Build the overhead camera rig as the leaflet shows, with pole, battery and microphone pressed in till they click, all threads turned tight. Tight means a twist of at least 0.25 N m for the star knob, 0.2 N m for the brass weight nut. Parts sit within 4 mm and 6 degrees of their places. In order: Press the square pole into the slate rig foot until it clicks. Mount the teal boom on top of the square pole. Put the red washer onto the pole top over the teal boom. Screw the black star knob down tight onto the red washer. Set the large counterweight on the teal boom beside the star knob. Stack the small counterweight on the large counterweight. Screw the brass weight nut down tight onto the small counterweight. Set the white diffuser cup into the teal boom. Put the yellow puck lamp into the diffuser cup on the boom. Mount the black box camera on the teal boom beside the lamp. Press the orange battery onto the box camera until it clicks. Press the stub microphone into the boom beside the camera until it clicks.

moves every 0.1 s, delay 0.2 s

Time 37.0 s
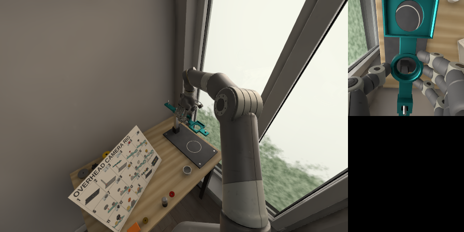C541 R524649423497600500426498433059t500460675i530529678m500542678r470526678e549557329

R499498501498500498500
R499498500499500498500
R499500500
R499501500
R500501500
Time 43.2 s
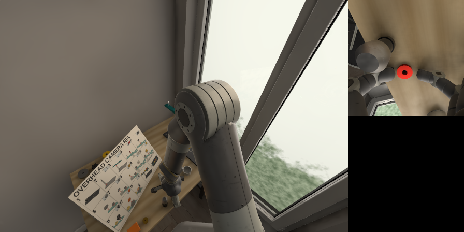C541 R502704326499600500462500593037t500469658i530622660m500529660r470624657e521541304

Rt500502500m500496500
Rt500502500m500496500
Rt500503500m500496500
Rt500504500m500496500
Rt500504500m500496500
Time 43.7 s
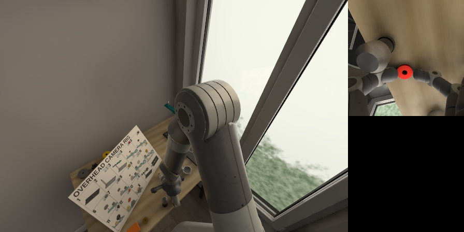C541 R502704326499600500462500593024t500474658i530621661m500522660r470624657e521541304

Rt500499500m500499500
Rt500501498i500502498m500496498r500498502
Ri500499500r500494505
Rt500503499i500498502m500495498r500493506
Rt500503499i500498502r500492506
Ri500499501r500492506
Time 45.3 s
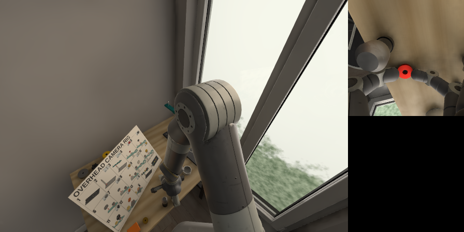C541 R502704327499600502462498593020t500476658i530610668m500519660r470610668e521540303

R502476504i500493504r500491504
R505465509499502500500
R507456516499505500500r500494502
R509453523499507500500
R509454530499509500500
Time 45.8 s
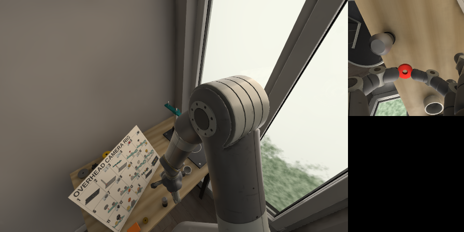C541 R504690329499600500465499594020t500476658i530599675m500519660r470596675e532532291

R507455536500511500500i500498500
R504457539500513499500
R501459541499514499500
R500462544499515500500i500498501m500492496
R499464546500516500500
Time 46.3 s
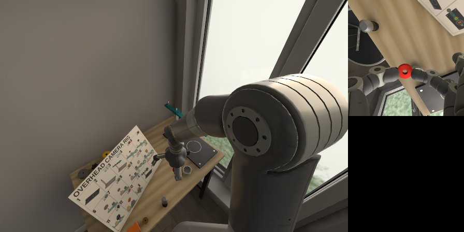C541 R507665347500600500485500599020t500476658i530596675m500519660r470594676e538528283

R500465546500517499500
R499467547500518499500
R500470549501518500500
R501472551501518500500
R501474551500518500500
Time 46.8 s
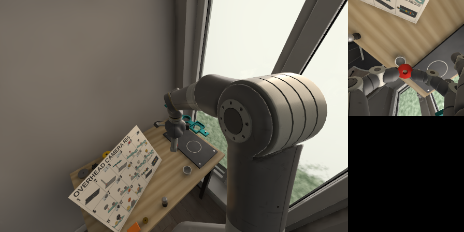C541 R506647370500600499514501599020t500476658i530595676m500519660r470594676e537530289

R500478553500519500500
R500484554501520500500
R501496550501518500500
R501509543501515500500
R500519527501510500500
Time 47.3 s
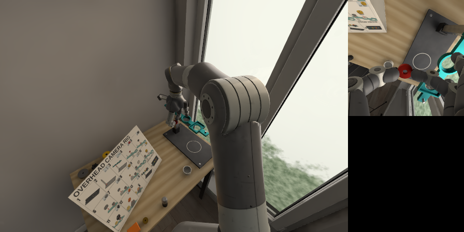C541 R506633401500600500551501586020t500476658i530594676m500519660r470594676e531543311

R500521511
R500512501
R500504500501500500500
R500500500
hold
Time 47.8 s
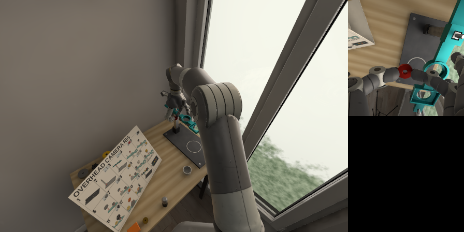C541 R506641411500600500562500579020t500476658i530594676m500519660r470594676e530549318

hold
hold
B504500500
B516500500
B532500500
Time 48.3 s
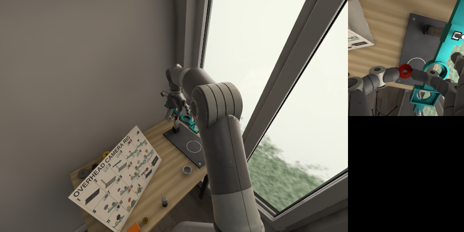C541 R506641411500600500562500579020t500476658i530594676m500519660r470594676e530548318

B544500500
B550500501
B549500501
B541500500
B527500500
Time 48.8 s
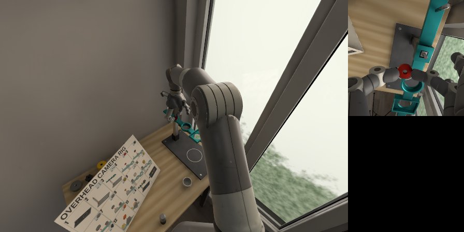C541 R506641411500600500562500579020t500476658i530594676m500519660r470594676e530548318

B512500500
hold
hold
hold
hold
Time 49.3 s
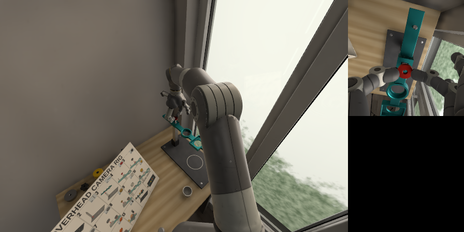C541 R506641411500600500562500579020t500476658i530594676m500519660r470594676e530549318

hold
R501501499
R501502498
R501502498
R501503499
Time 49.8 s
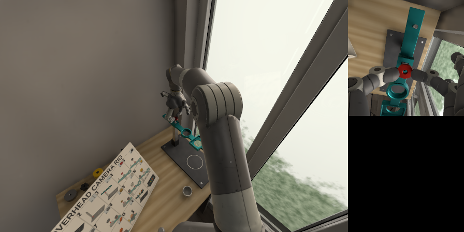C541 R506641411500600500562500579020t500476658i530594676m500519660r470594676e530548318

R500505499
R500506500
R500505500
R500505500
R500505500
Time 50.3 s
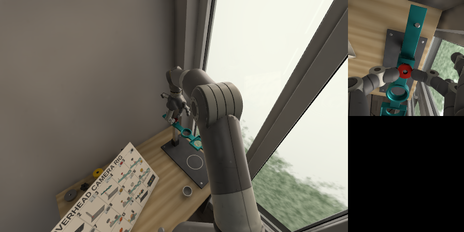C541 R507643410500600500562500579020t500476658i530594676m500519660r470594676e530548318

R500505500
R500505500
R500505500
R500506500
R500505499
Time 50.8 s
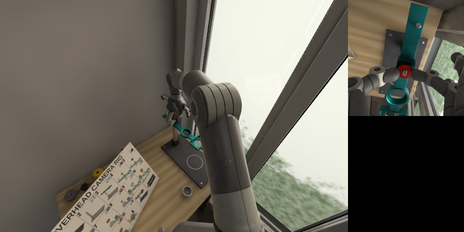C541 R507647411500600500562500579020t500476658i530594676m500519660r470594676e529549319

hold
hold
hold
R500500500
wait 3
R500501500t500503499m500495498
Rt500501500m500499500
R501495500t500499500m500501500
R501487500t500497500m500503500
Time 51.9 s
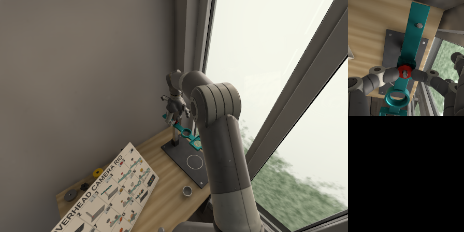C541 R506647410500600500562500579020t500476658i530594676m500519660r470594676e529549319

R500482500t500495500m500505500
R500483500t500492500i500513494m500510500r500512494
R500490500t500494500i500517491r500516491
Ri500517490r500521488
Rt500499500i500514490r500515491
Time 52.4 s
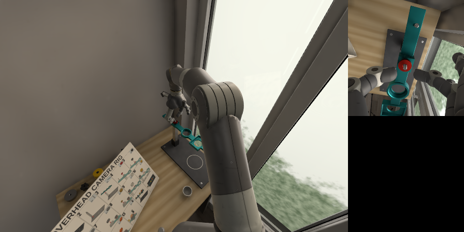C541 R507640410500600500562500579035t500469658i530604672m500527660r470603672e530548317

Ri500513490r500510493
Ri500511491r500509493
Rt500493507i500502498m500507507r500502498
Rt500477517i500489508m500526517r500490507
Rt500456520i500476516m500547519r500476516
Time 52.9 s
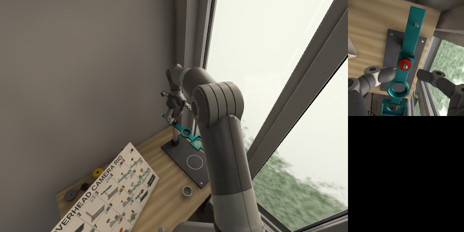C541 R507640410500600500562500579040t500467659i530622659m500531661r470621660e530548317

Rt500449512i500473516m500552510r500473516
Rt500460503i500479511m500535502r500480511
Rt500476497m500517498r500489505
hold
Rt500497499
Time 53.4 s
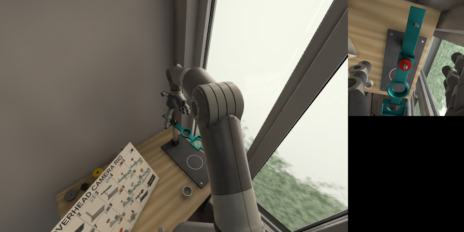C541 R507640410500600500562500579152t500410677i530592677m500589678r470592677e530548317

R499499500t500503499i500495500m500496500r500495500
R495492498501499500500t500512500i500487500m500488500r500487500
R489483494501498500500i500488500m500488500r500488500
R477477486500496500500t500510500i500489500m500489500r500489500
R464475480500494500500t500508500i500489500m500489500r500489500
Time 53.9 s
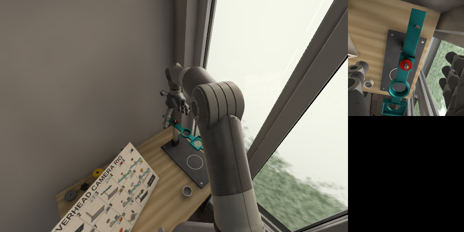C541 R505638410500600501561499579144t500415676i530582678m500582679r470582678e530547316

R455479476500493499500t500507500i500488500m500489500r500488500
R450483473500492499500t500506500i500489500m500489500r500489500
R448488473499491500500t500507499i500489500m500489500r500489500
R448492474499491500500t500507499i500488500m500489500r500488500
R447497473499491500500t500508499i500488500m500489500r500488500
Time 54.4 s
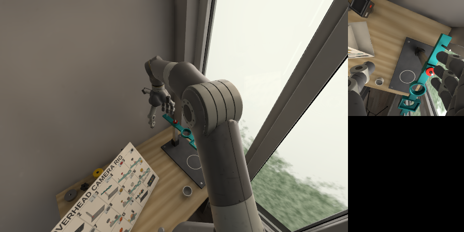C541 R483627397500600501550499586117t500426677i530565678m500566678r470565678e524543308

R447501472500490500500t500509500i500488500m500489500r500488500
R448504472500489501500t500510500i500488500m500488500r500488500
R449507471500489501500t500511500i500488500m500488500r500488500
R450510471500488500500t500511500i500488500m500488500r500488500
R450514469500487500500t500511500i500490500m500488500r500489500
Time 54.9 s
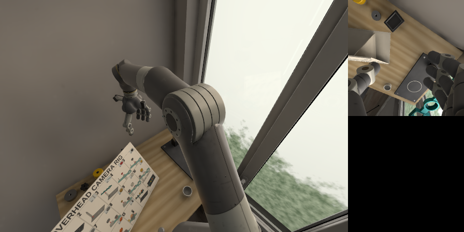C541 R451627380500600501531499595085t500439676i530546678m500547678r470546678e513544304

R453517468500487500500t500510500i500495500m500495500r500495500
R455519467500487501500t500511500i500496500m500495500r500496500
R457522467500486501500t500512500
R458526467499485500500t500512500
R460529467500484500500t500510499i500494499m500494499r500494499
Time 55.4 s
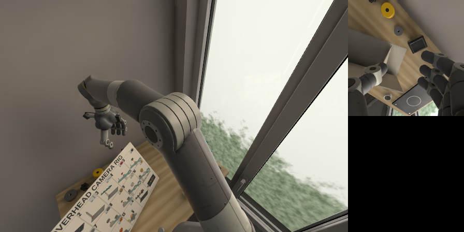C541 R428635364500600501508499600062t500452676i530537678m500537678r470537678e504547302

R462532467500484501500t500503500i500499500m500499500r500499500
R464534468500484501500t500508498i500496499m500496499r500496499
R464535470500484501500t500501500i500502500m500502500r500502500
R463538473500484501500
R464537476500485501500
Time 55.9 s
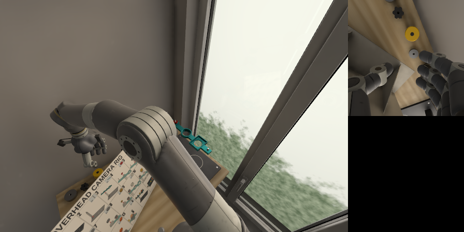C541 R406653345501600500478500597046t500463675i530533678m500533678r470533678e491555301

R468534482500487500500
R473529488500490500500
R480521493500493501500
R487515496500496501500
R490512497500497501500
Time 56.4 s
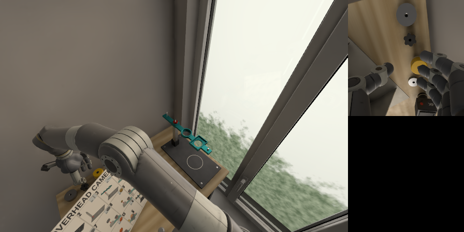C541 R389671335501600500455501589048t500463676i530535678m500535678r470535678e477571300

R490512498500497501500
R491513498500497501500
R492513498500497501500
R493514498500497500500
R493514498500498500500
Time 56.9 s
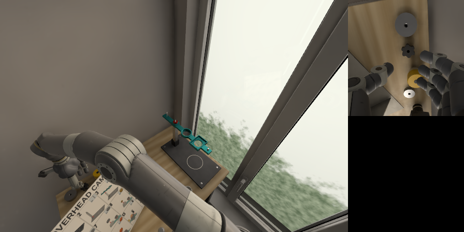C541 R383680333500600500448500586049t500463676i530535678m500535678r470535678e471581301

R495516499
R497514500500499501500
R499508500
hold
hold
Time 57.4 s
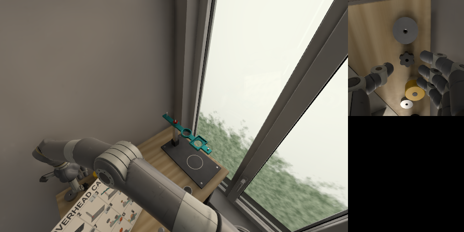C541 R380687332500600499446500584049t500463676i530535678m500535678r470535678e468586301

hold
R501509500501500500500
R501518500
R501523500
R500522501
R500517500
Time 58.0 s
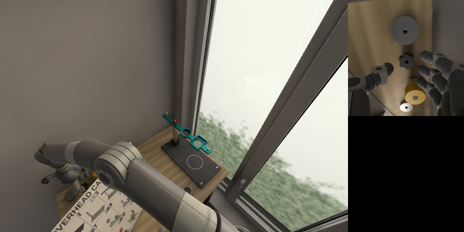C541 R380692333500600500446500584049t500463676i530535678m500535678r470535678e467589301

R501513500
R501506500500500500500
hold
hold
R500500500
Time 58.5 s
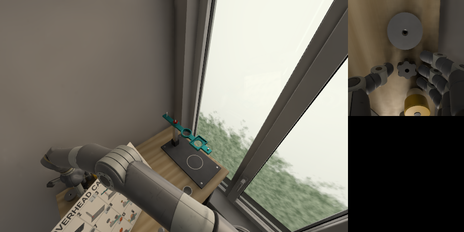C541 R381699333500600500446500584049t500463676i530535678m500535678r470535678e467592302

Rt500504500i500496500m500496500r500496500
Rt500512500i500489500m500488500r500489500
Ri500489500r500489500
Rt500502500i500499500m500499500r500499500
Rt500505498i500499499m500498499r500499499
Rt500509497i500497499m500495498r500497499
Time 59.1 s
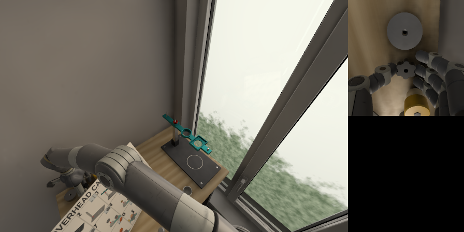C541 R380699333500600500446500584033t500471676i530526678m500527678r470526678e466592302

Rt500514496i500492499m500492498r500492499
Rm500492498
Rt500510497i500496499m500490498r500496499
Ri500497499m500487497r500497499
Rt500505499i500499500m500488497r500499500
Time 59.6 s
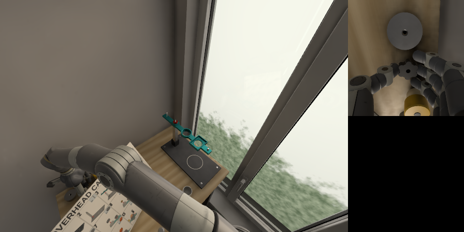C541 R380699333500600500446500584030t500476674i530520677m500530678r470520677e466592302

Rt500501500i500502501m500490498r500502501
hold
R500499500
R500494500t500504499
R501488499500499500500
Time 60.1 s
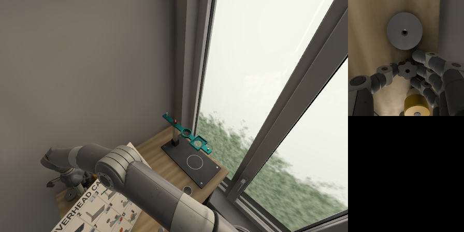C541 R380699333500600500446500584031t500474675i530521677m500528678r470521677e466592302

R503480499500497500500
R506473499500495500500
R515464499500488500500
R524457499500480500500
R530459505500474500500t500505499
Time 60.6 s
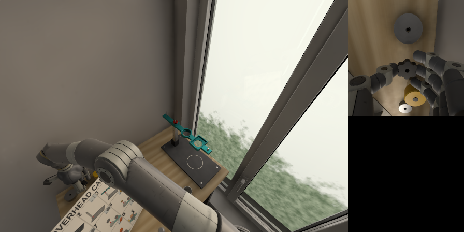C541 R383689332500600500441500580031t500474675i530521677m500528678r470521677e469586301

R534468513500471499500t500507498i500499500m500491498r500499500e531469513
R536477524499470499500t500508498e531477517
R538481532499469499500t500509497i500498499m500490497r500498499e530483518
R538483538500470499500t500510497i500498499m500488497r500498499
R538484542500471499500t500511496i500497499r500497499
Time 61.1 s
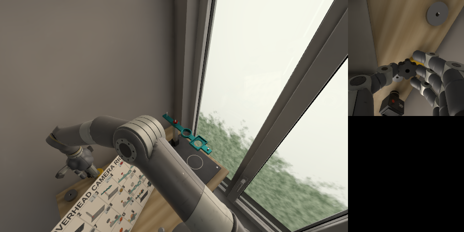C541 R402670342499600501406499534030t500475675i530520677m500528679r470520677e488564308

R538484543500473499500t500510497
R539484543500474499500t500510497m500486496
R540482542500476499500t500510497m500485496
R541481540500478500500
R542480537499479500500
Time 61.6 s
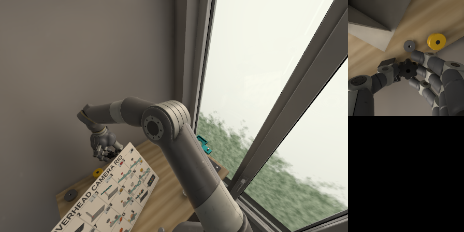C541 R423661366500600501401500484029t500476675i530518676m500529679r470518676e504560317

R543479536500480499500
R544478534500481499500
R545477531500483500500
R547477529500484500500
R548477527500484499500
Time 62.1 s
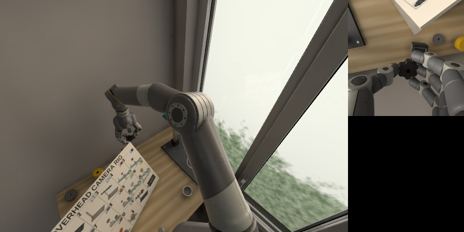C541 R447649385499600500414500449029t500476675i530518676m500529679r470518676e519555322

R549477525500484499500
R550477523500485499500
R552479521500485500500
R552480520500486500500
R553481519500486499500
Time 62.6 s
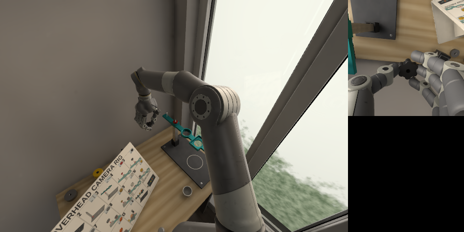C541 R474637399499600500433500426029t500476675i530518676m500529679r470518676e534551321

R553483518500486499500
R552491518500487500500
R547501516500488500500
R531512510500492499500
R515517504500496499500
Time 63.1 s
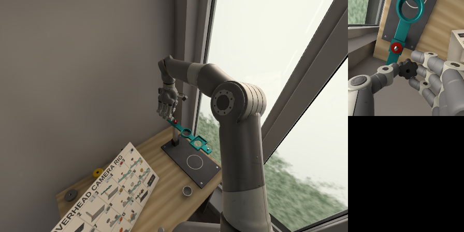C541 R502630409499600500454500411029t500476675i530518676m500529679r470518676e546549321

R504512501
Rt500505499i500501501m500486496r500501501
Rt500502500i500503501m500488497r500503501
hold
Rm500490497
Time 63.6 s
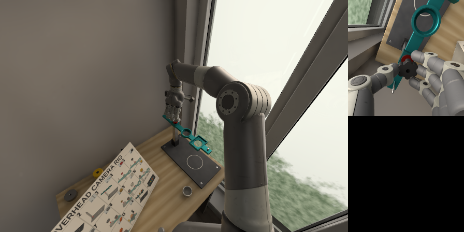C541 R506635411500600500458500409030t500475676i530519677m500528679r470519677e548550322

R500501500498500501500
R501502501496500501500m500492498
R501503502496500501500
R500502501496500502500
R500503500
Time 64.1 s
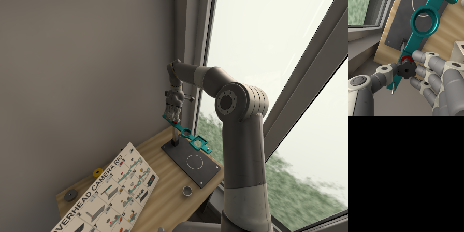C541 R507636411499600496457496410030t500474676i530520677m500527679r470520677e548553325

R501505501
R500505500
R500505500
R500505500
R500505500
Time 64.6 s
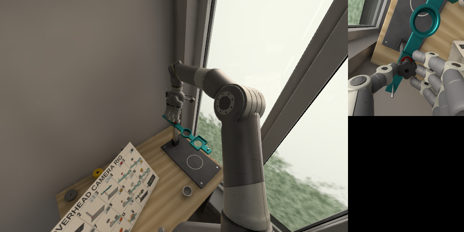C541 R507638411497600494458493410030t500474676i530520677m500527679r470520677e548554326

R500503500
Rt500505499m500490497
Rt500506498i500499500m500489496r500499500
Rt500507498m500488496
R500501500500502500500t500505499m500491498
R500501499503512498500t500501500m500497500e502494495
R500500498506523496500t500499500i500501500m500500501r500501500
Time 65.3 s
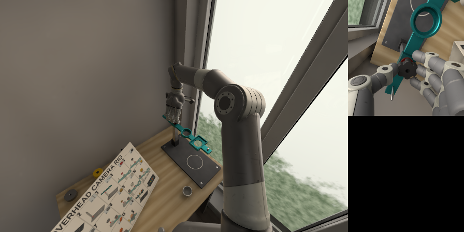C541 R507640411497600494457493410030t500475676i530520677m500528679r470520677e549554326

R500500498504536497500
R500501498502546499500m500499500
R501500499500549500500
R501500498500549500500t500502500
R500500499500550500500m500498499
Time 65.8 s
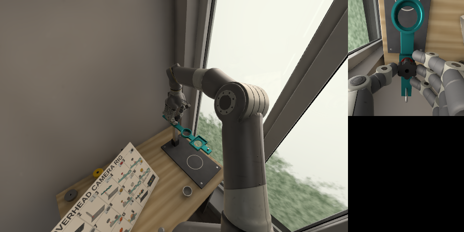C541 R507640410500600500413500451033t500473676i530520677m500529680r470520677e546550322

R500499498500550500500
R500500498500550500500
R499500499500550500500t500503499m500497499
R499499499500550500500
R499499499500550500500
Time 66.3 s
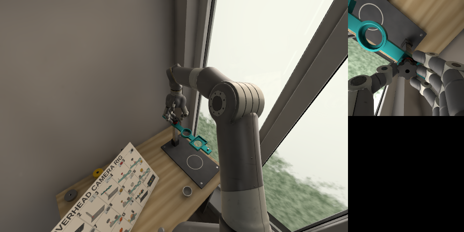C541 R507640410500600500406500534033t500473676i530521677m500530679r470521677e542548320

R499499499500551500500t500503499
R499499499500552500500m500496499
R499499499501552500500
R498499500501552500500t500503499
R498499500500552500500m500495499
